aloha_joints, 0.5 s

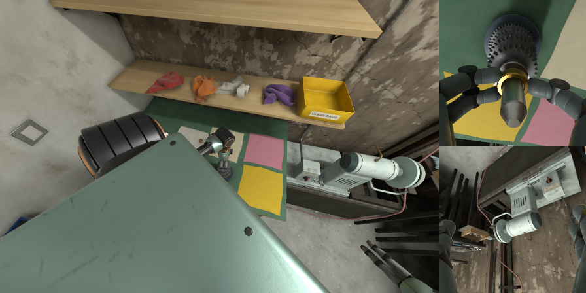R joints -27 75 141 32 -62 -32, 418 -328 1162, 57 1 -82, 0 100 1, 126, tips 0 -75 146, 12 74 147, -12 74 147. L joints -11 18 107 17 -94 -131, 360 316 951, 1 0 -100, 72 70 1, 24, tips 0 23 129, 12 -19 130, -12 -19 130. Torso joints 943. Base. Head 49 57. Camera 98 51 1691, 36 41 -84, 75 -66 0
[-0.198, 0.312, 1.869, 0.305, -1.643, -2.280, 0.19, 0.000, 0.023, 0.129, 0.012, -0.019, 0.130, -0.012, -0.019, 0.130, -0.474, 1.316, 2.458, 0.550, -1.081, -0.560, 1.00, 0.000, -0.075, 0.146, 0.012, 0.074, 0.147, -0.012, 0.074, 0.147, 0.943, 0.000, 0.000, 0.000, 0.848, 1.001]

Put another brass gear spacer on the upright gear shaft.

[-0.198, 0.299, 1.844, 0.291, -1.618, -2.291, 0.08, 0.000, 0.018, 0.127, 0.012, -0.014, 0.128, -0.012, -0.014, 0.128, -0.475, 1.317, 2.458, 0.550, -1.080, -0.559, 1.00, 0.000, -0.075, 0.146, 0.012, 0.074, 0.147, -0.012, 0.074, 0.147, 0.943, 0.000, 0.000, 0.000, 0.847, 1.001]
